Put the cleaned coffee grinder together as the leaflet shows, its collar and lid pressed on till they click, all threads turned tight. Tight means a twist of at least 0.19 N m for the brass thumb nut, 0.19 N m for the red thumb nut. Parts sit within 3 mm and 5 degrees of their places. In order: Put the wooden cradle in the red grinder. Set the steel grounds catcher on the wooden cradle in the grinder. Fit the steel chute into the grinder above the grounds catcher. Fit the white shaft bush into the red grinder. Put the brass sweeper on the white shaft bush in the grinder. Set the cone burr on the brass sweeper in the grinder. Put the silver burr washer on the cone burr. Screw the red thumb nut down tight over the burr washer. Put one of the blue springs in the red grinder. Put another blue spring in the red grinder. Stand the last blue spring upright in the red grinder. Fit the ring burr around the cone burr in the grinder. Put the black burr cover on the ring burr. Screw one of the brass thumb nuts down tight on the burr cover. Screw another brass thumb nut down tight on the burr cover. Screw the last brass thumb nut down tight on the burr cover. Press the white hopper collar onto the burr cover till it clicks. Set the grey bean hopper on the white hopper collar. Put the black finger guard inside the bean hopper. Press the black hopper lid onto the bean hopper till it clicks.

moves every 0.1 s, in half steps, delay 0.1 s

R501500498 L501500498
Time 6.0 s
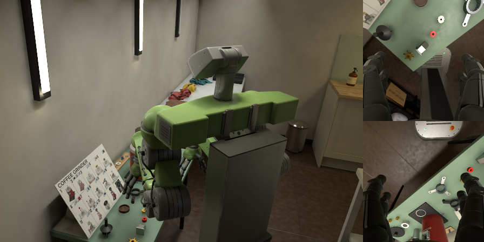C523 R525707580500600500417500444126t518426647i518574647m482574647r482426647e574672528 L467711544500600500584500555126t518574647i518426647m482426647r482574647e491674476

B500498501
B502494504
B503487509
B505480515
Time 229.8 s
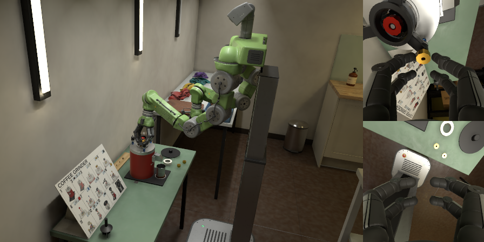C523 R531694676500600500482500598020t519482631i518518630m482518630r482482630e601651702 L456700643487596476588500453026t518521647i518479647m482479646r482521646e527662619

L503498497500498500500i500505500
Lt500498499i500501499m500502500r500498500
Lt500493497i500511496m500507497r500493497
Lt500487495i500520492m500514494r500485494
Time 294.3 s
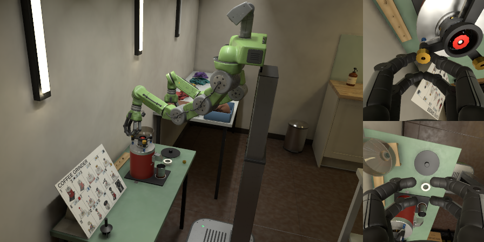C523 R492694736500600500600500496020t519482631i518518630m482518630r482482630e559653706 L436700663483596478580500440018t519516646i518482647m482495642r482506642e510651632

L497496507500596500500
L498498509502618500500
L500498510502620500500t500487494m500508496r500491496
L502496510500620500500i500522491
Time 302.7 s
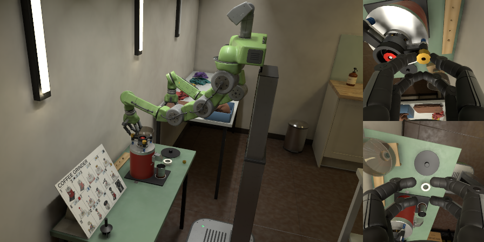C523 R492694736500600500600500496020t519482631i518518630m482518630r482482630e559653706 L441700670513596524413500550017t518516646i518483646m482495642r482504642e504648623

L511496485500616500500t500462475m500537470r500464470
L509496484500616500500i500550461
L506496482500614500500r500463470e473444533
L502496483500614500500e481450533
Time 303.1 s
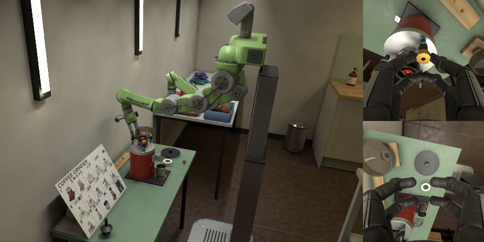C523 R492694737500600500600500496020t519482631i518518630m482518630r482482630e559653706 L443700667527596506478500598016t518515646i518484646m482495641r482504641e496636628

L500496482500614502500
L498496482498616502500
L496496484498610502500
L497496488500572500500
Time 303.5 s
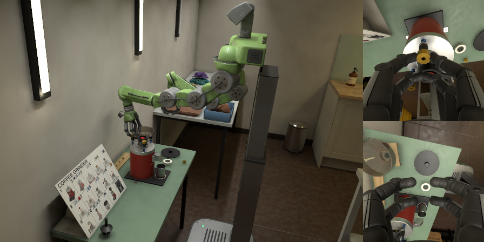C523 R492694737500600500600500496020t519482631i518518630m482518630r482482630e559653706 L442700664522596485556500583016t520515646i518483646m482495641r482504641e494628635

hold
hold
hold
Lt499479490i500530485m500521487r500479487
L501498496t500499500i500501500m500501500r500499500
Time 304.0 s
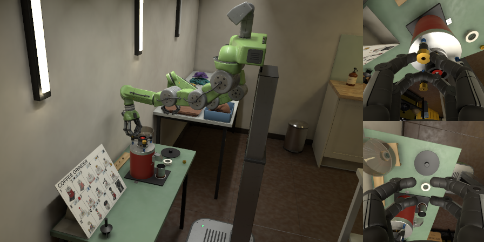C523 R492694737500600500600500496020t519482631i518518630m482518630r482482630e559653706 L442700663519596480572500569016t520515646i518483646m482495641r482504641e495627636

Lt500501500i500499500m500499500r500501500
Lt499501500i500499500m500499500r500501500
Lt499500499i500499499
hold
R505496511 L503484497t500501500i500498500m500499500r500501500
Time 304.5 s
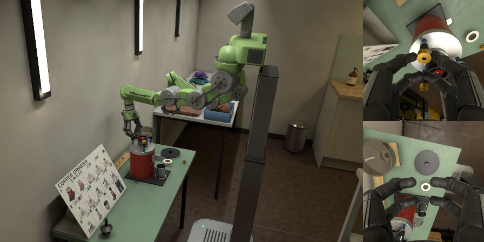C523 R492694736500600500600500496020t519482631i518518630m482518630r482482630e559653706 L441700663519596480573500569022t520519646i518481646m482493642r482507643e495627636

R512490534 L503460497t500501499
R520482561 L516450500500490500500t500505499i500495500m500491501r500509501
R526476586 L543460509500472500500t499504500i500496500m500488502r500513502
R529474602 L574480520498448500500m500487503r500513503
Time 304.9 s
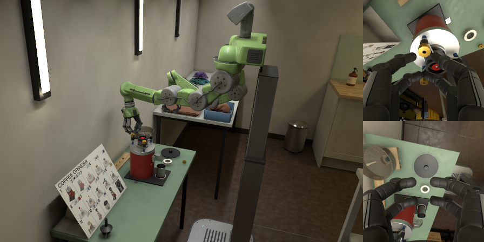C523 R494692743500600499600500496020t519482631i518518630m482518630r482482630e559652708 L442694663519596481571500570026t520521645i518479646m482490643r482509643e496625636

R530476604502500500500 L597496529500426500500t499501501m500491503r500510503e560538482
R527478592 L608508533500412498500m500494502
R522482569 L606516533500408498500i500499500
R516488542 L596528534500406498500t499500500r500502500e568570472
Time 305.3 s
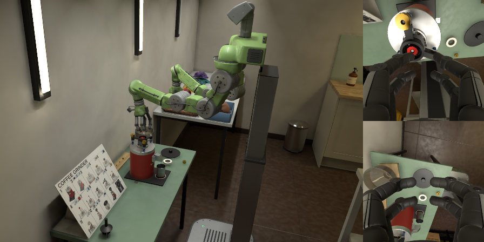C523 R499687764500600499600500496020t519482631i518518630m482518630r482482630e556646717 L460692669524597492531500595032t519524646i518476646m482478646r482522646e509633631

R506492517 L586542534500406498500
L577554534500406498500r500501500
L570562535500408500500
L566570536500408500500
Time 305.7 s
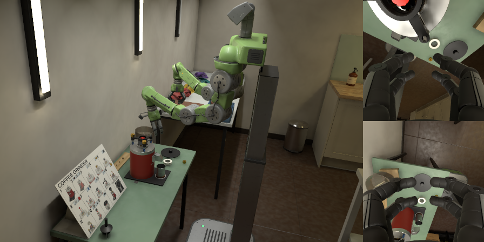C523 R501686770500600500600500496020t519482631i518518630m482518630r482482630e555645720 L477700677523597508465500594033t518524646i518476646m482476646r482524646e524650625

L561574535500408500500
L561576535500406500500
L562576537500406500500
L562576537500408500500
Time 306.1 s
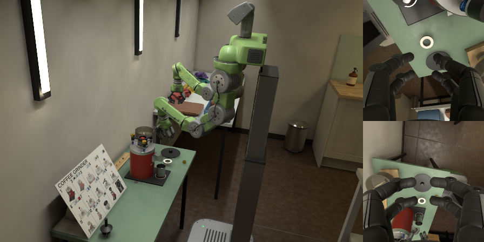C523 R501686770500600500600500496020t519482631i518518630m482518630r482482630e555645720 L490715686513597520415501553033t518524646i518475646m482476646r482524646e537664620

L561578535502408500500
L561578535502408502500
L562580537502406502500
L562580537504408501500
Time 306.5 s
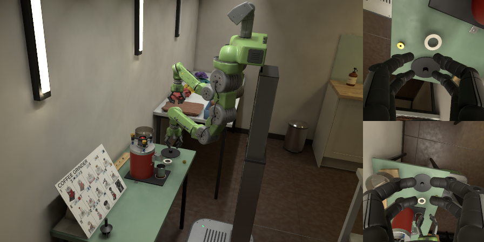C523 R501686770500600500600500496020t519482631i518518630m482518630r482482630e555645720 L502731694498597523401500489033t518524646i518475646m482476646r482524646e547670615

L562582537505408503500
L557574534505416503500
L547560528503430503500
L531540520503452503500
